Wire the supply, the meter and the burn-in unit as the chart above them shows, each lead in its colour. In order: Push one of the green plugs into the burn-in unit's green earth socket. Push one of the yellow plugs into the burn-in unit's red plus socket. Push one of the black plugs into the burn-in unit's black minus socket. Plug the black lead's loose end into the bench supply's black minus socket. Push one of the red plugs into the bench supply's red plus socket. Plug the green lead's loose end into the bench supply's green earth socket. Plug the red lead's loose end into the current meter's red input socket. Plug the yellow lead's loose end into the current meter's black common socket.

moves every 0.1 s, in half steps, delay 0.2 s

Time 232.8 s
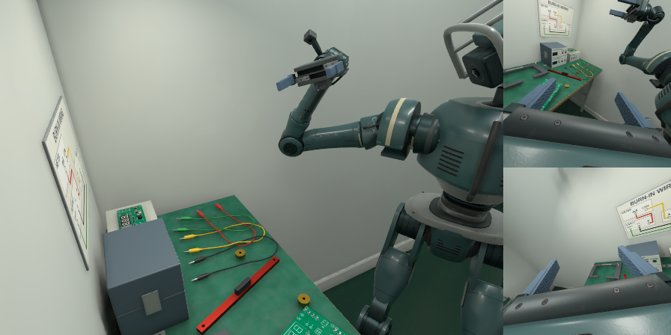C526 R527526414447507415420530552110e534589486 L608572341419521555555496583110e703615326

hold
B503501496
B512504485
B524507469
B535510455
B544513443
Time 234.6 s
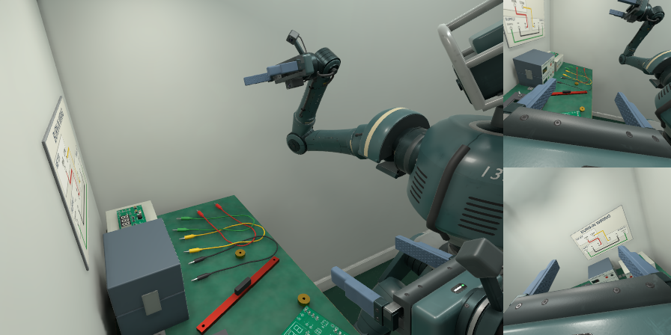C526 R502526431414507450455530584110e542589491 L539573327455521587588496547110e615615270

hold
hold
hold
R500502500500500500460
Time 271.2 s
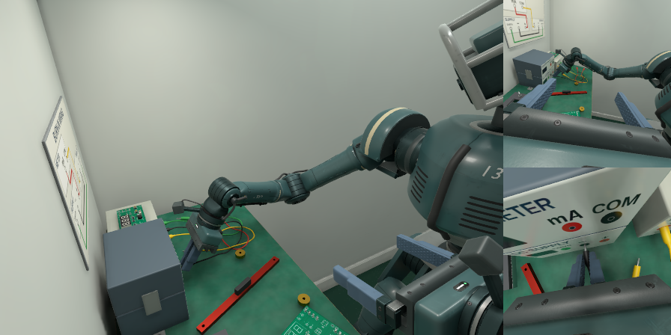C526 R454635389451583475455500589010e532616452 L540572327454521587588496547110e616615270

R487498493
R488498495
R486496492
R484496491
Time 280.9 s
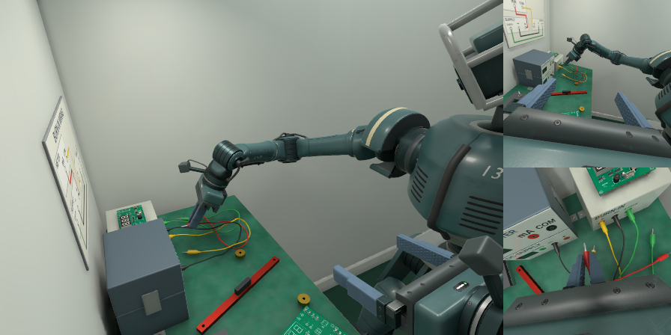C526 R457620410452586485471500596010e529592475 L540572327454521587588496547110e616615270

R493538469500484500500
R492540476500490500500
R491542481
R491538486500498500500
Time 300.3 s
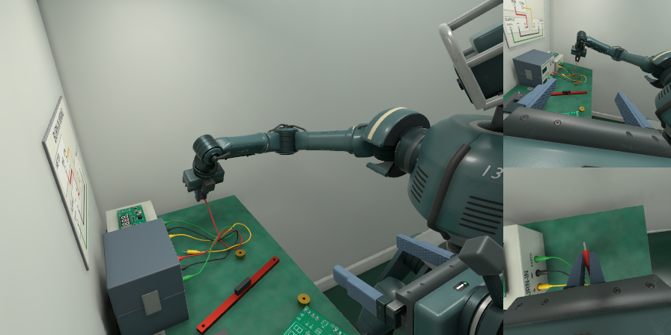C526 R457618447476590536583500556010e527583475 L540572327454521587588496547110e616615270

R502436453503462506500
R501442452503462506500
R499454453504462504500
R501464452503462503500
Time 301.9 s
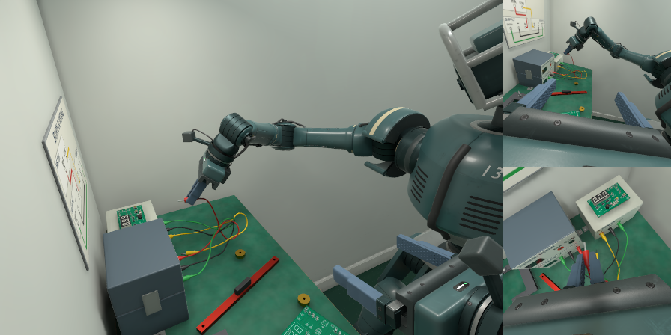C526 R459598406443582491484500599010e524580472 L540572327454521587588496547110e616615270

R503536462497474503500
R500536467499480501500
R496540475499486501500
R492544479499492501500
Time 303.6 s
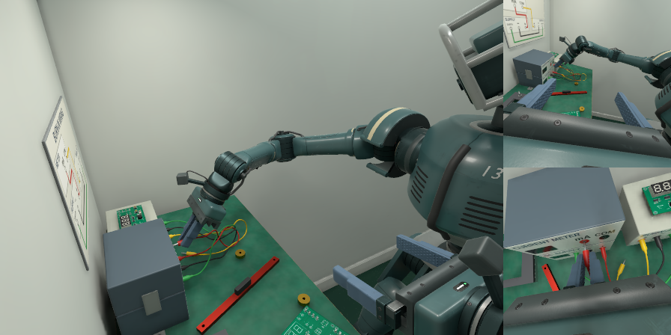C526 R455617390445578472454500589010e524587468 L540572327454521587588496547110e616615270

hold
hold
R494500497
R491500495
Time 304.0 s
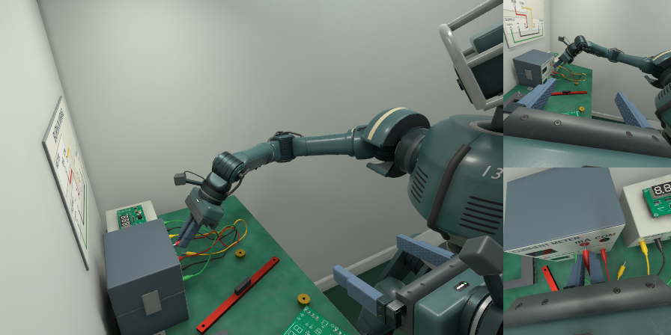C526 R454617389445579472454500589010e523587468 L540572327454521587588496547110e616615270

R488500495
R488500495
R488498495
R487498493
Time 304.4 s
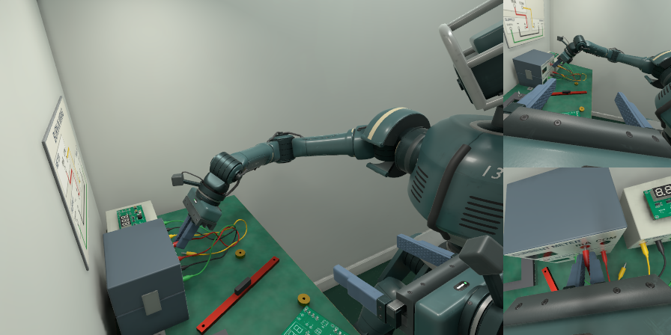C526 R453617388445579472454500589010e523587466 L540572328454521587588496547110e616615270

R486498492
R484496491
R480494490
R477494487
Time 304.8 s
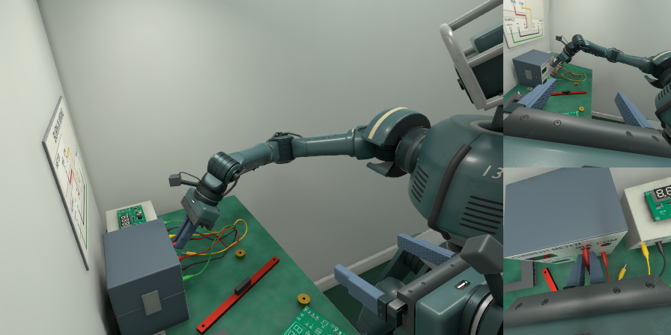C526 R452617388446579472454500589010e522587465 L540572328454521587588496547110e616615270

hold
R477494487
R486494492
R488494492
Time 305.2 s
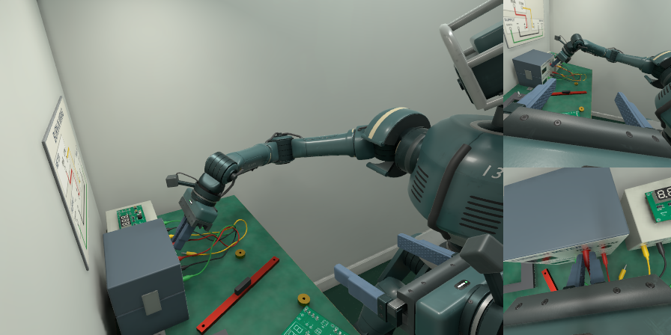C526 R451617388447580473455500589010e521587464 L540572328454521587588496547110e616615270

R491496495
R496496496
R499498499
R501498501
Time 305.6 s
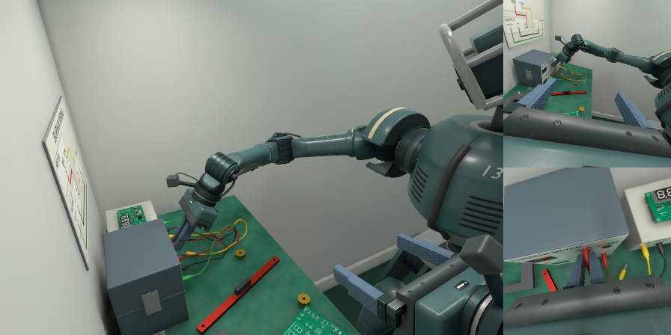C526 R451617388446580473455500589010e521587464 L540572328454521586588496547110e616615270

hold
R503498500
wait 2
R501498501500500500513
R500498500
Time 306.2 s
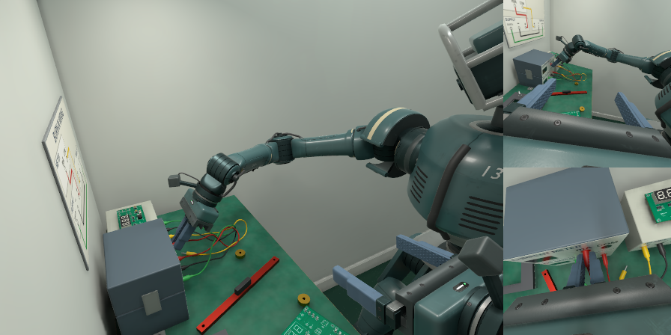C526 R451617388445579472454500589010e522587465 L539572327454521587588496547110e616615270

hold
R501498501
R506486503
R510468507500500500505
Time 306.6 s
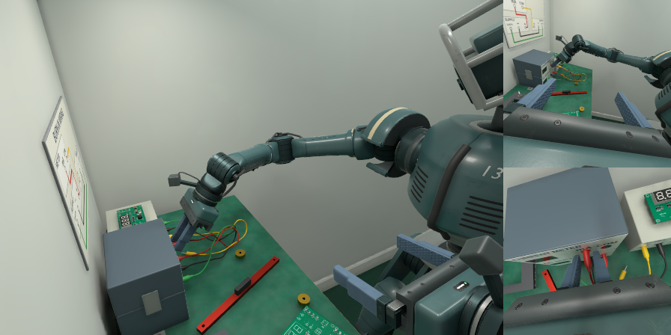C526 R451616388445579472455500589023e522587465 L540572328454521587588496547110e616615270

R513452518501506499500
R516446533503514494500
R513468548504522493500
R508506559505530488500
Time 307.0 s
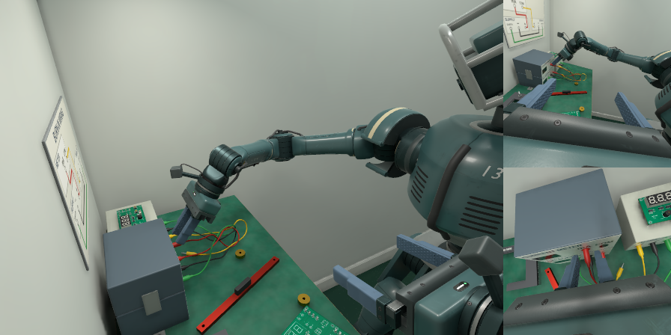C526 R453610390445579473456500590028e522585466 L540572327454521587588496547110e616615270

R505548562504532487500
R505578559504532487500
R506588549504528490500
R504582539502522491500
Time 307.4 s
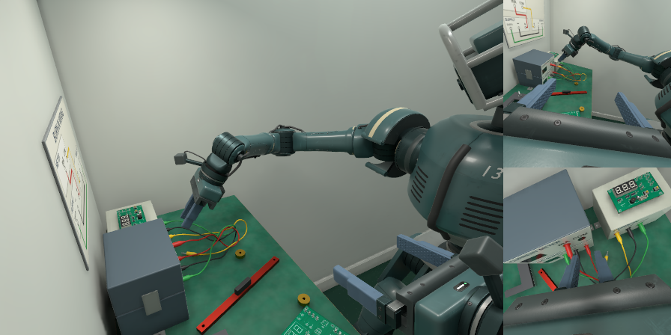C526 R456610401447583486475500597028e524584470 L540572327454521587588496547110e616615270

R503564530500514494500
R502542521501510496500
R502520510
hold
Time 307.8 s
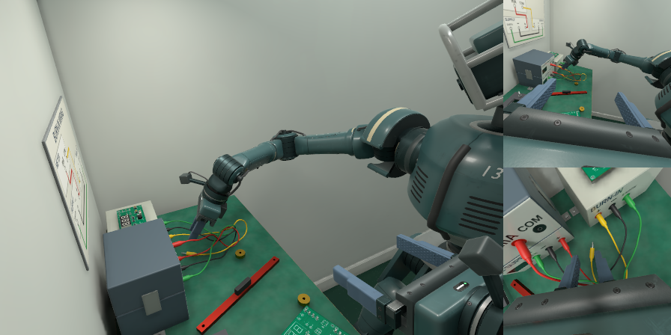C526 R457627410451587496491500600028e527588473 L540572327454521587588496547110e616615270

hold
hold
hold
R491512498
R483526498
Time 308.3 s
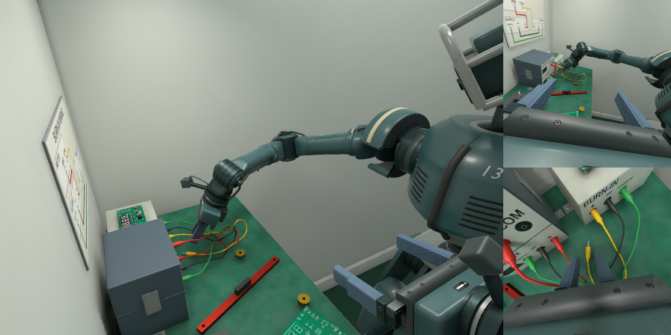C526 R457630412452587497493499600028e527589474 L540572327454521587588496547110e616615270

R482536499
R486538498
R493538499
R497536500497500500500
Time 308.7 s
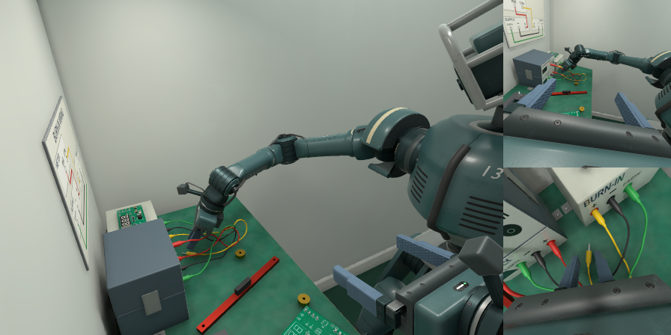C526 R454636411452588497493499600028e527591472 L540572327454521587588496547110e616615270

R501530499
R503526500500500500500
R501516499
R500508500500500500472
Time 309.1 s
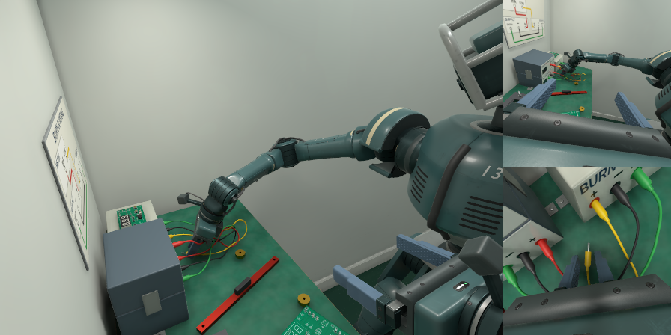C526 R453643411452587496493501600028e527593471 L540572328454521587588496547110e616615270

R500504500
hold
hold
hold
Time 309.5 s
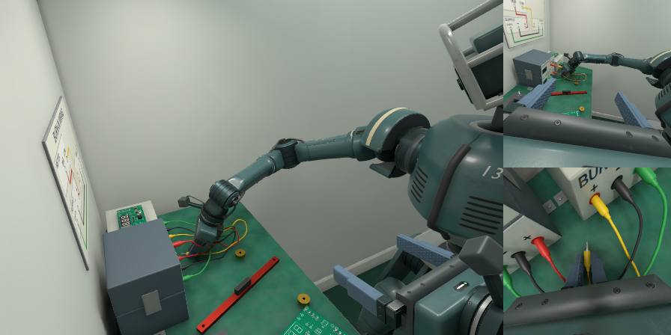C526 R453644411452587496493500600011e527594471 L540572327454521587588496547110e616615270

R500502500
hold
hold
hold
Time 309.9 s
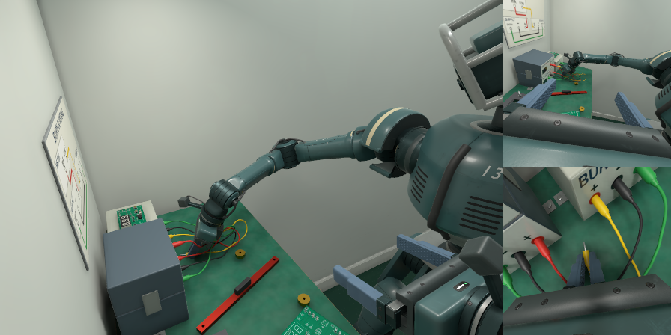C526 R453644411452587496493500600010e527594471 L540572327454521587588496547110e616615270

R500488497500496500500
R501472496500494500500
R500448492500488500500
R500432489500484500500
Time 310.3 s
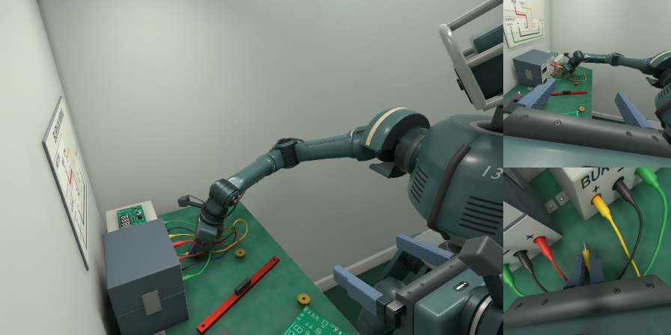C526 R453643411452587495491500600010e527594471 L540572327454521587588496547110e616615270

R502422483500478500500e493468505
R506420479500472500500e492464503
R509424476500470500500
R507432474500470500500
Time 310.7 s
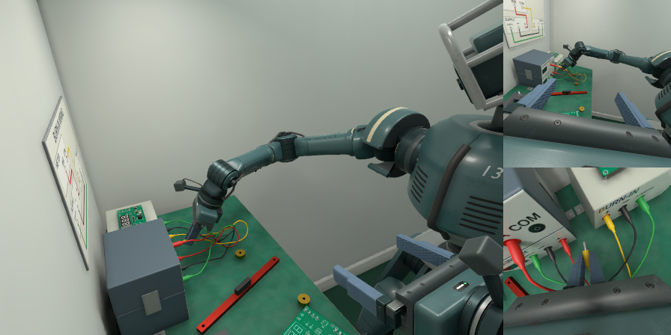C526 R454628408453587489478500597010e526589472 L540572327454521587588496547110e616615270

R503450476500474500500
R498468476500480500500
R492490476500488500500
R489506482
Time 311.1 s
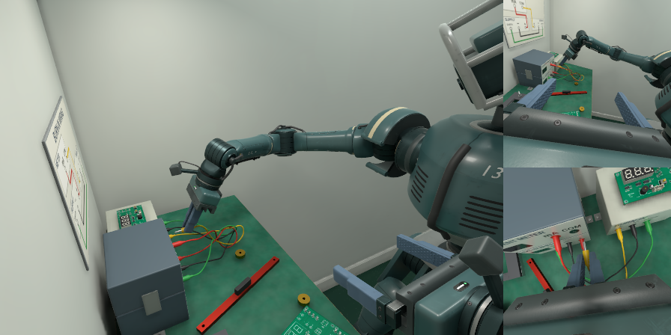C526 R455615402456587480458500591010e525584472 L540572327454521587588496547110e616615270

R493510490500498500500
hold
hold
hold
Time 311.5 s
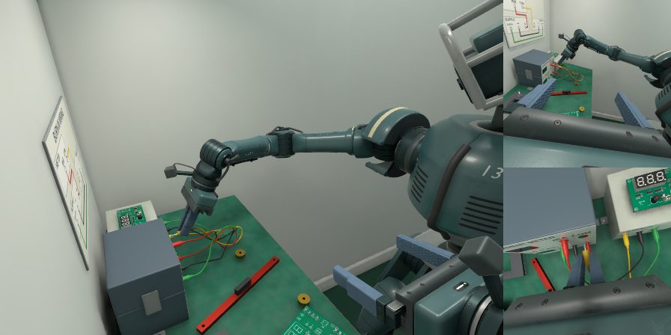C526 R453616399457588478454500589010e523584468 L540572327454521587588496547110e616615270

R497502500
R493502499
R490502496
R490500493
R491500495
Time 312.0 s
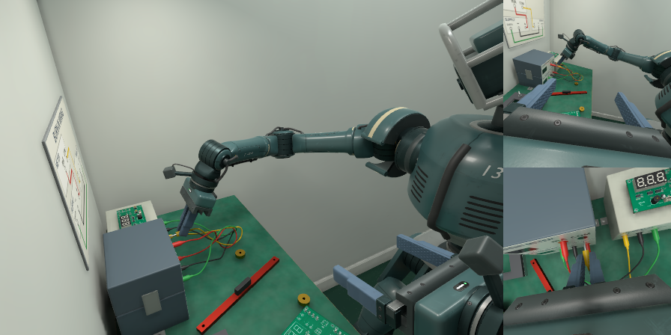C526 R453616399457588478454500589010e523584468 L540572327454521587588496547110e616615270

R491500495
R490500496
R488500495
R490500496
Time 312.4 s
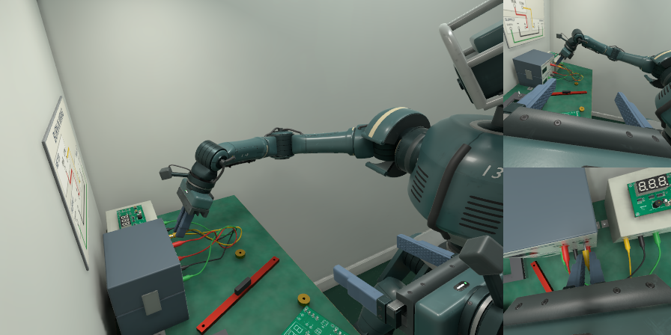C526 R451616398457587478454500589010e522584466 L540572328454521587588496547110e616615270

R488500495
R488500495
R488500495
R487498493
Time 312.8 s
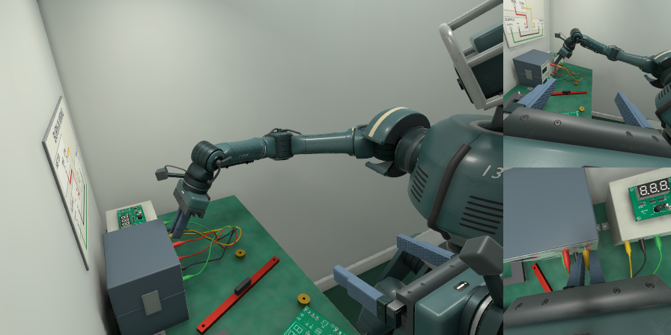C526 R449616397457588478454500589010e521584464 L540572327454521587588496547110e616615270

R486498492
R484496491
R486496492
R481496491
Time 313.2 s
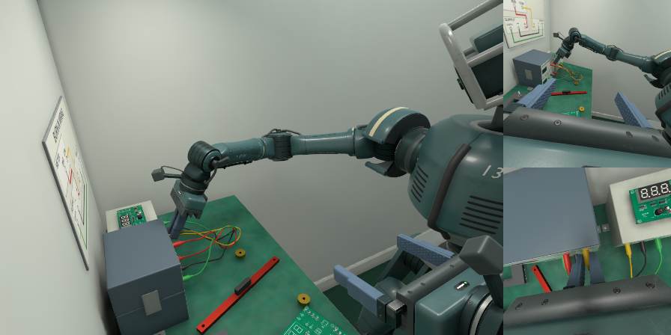C526 R448616396458588479455500589010e520584462 L540572328454521587588496547110e616615270

R481494491
R483496492
R487496493
R490498496
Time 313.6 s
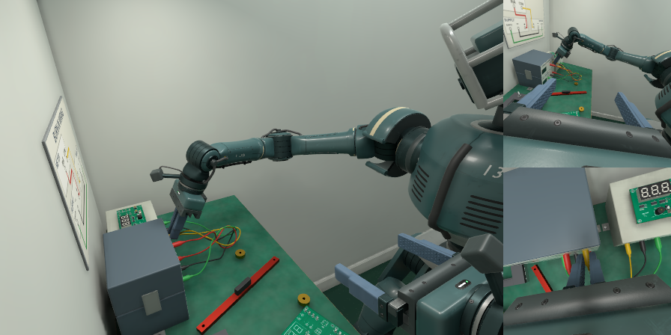C526 R448616396459589479455500589010e520584461 L540572328454521587588497547110e616615270

R494498497
R496500499
R500500500
R501502501
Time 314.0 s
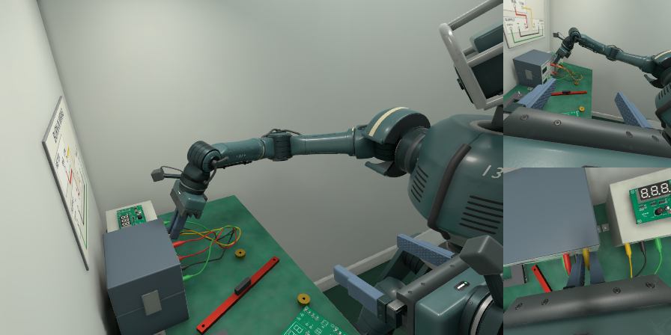C526 R448616396458588479455500589010e520584462 L540572327454521586588496547110e616615270

hold
R501500501
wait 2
R501500501500500500513
hold
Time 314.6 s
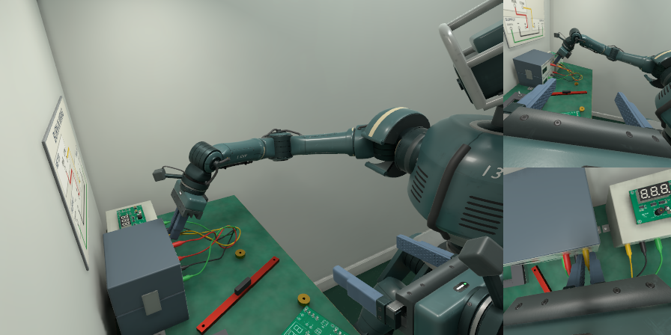C526 R448616396457587478454500589010e520584463 L540572327454521587588496547110e616615270

R500500500
R500498500
R504488501
R509474505500500500512
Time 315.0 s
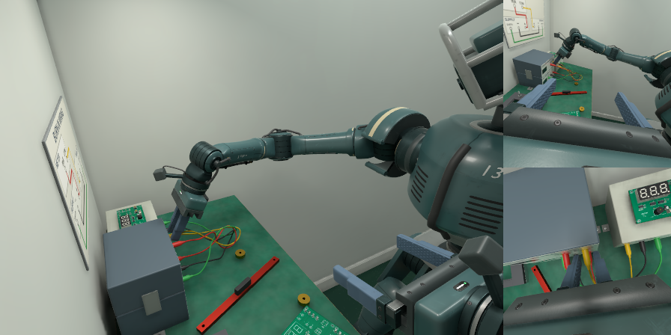C526 R448616397457587478455500589023e521584463 L540572328454521587588496547110e616615270

R517458511
R527448514
R546448524
R562458533500500500535
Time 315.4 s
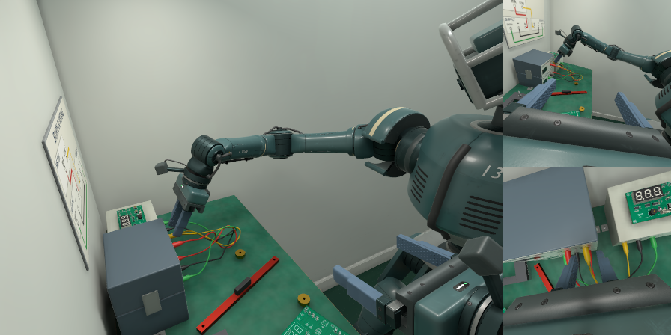C526 R450611398457587478455500589035e521582465 L540572327454521587588496547110e616615270

R565468536
R559476533
R545484522
R530490514
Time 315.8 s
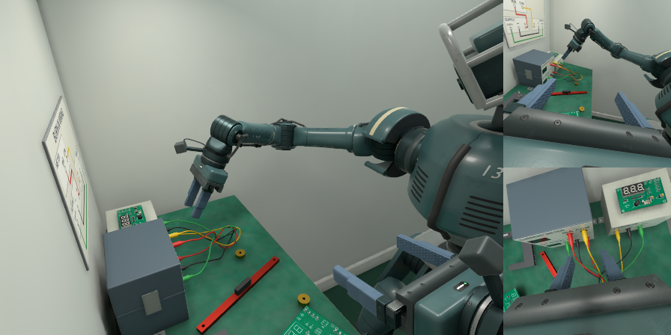C526 R462601404456587478455500589053e525579474 L540572328454521587588496547110e616615270

R516496506
hold
hold
hold
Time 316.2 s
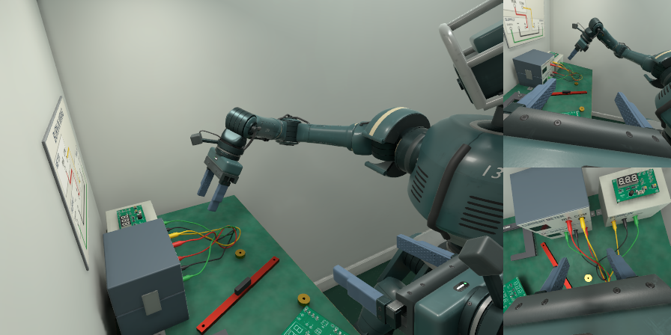C526 R469599407456587478454500589070e529578480 L540572327454521587588496547110e616615270

hold
hold
hold
hold
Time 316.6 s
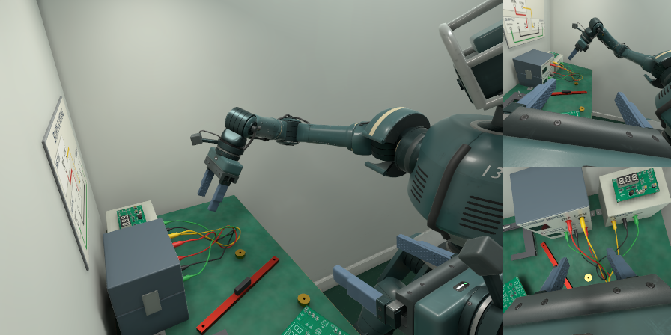C526 R469599407457587478454500589070e529578479 L540572327454521587588496547110e616615270

hold
hold
hold
hold
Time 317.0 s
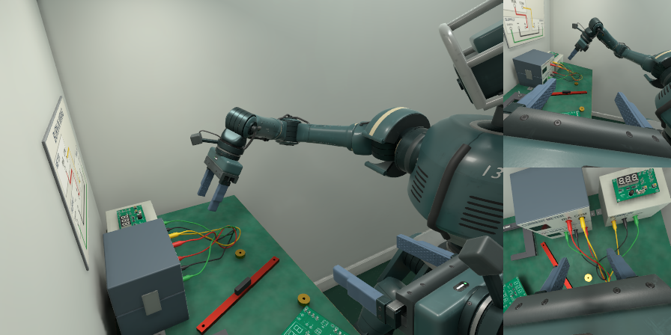C526 R469599407457587478454500589070e529578479 L540572327454521587588496547110e616615270

done
